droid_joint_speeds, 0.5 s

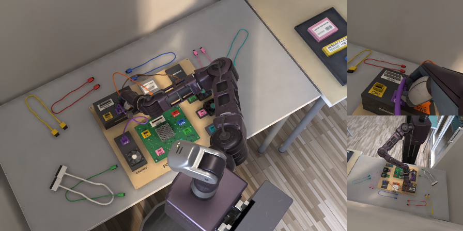R joints 61 54 -95 113 9 -55 124, 512 -153 99, 27 39 -88, 90 -43 9, 0, tips 14 32 103, 14 49 106, 6 38 53, -8 36 47, -18 35 42. Torso joints 728. Base. Camera -33 278 1583, 23 -33 -92, -78 -63 3

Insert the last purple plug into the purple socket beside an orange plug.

[0.07, 0.03, 0.03, 0.11, 0.10, -0.09, -0.07, 1.00, 0.000, 0.000, 0.000, 0.000, 0.000, 0.000, 0.000, 0.000, 0.000, 0.000, 0.000, 0.000, 0.000, 0.000, 0.000, 0.000, 0.000, 0.000, 0.000]
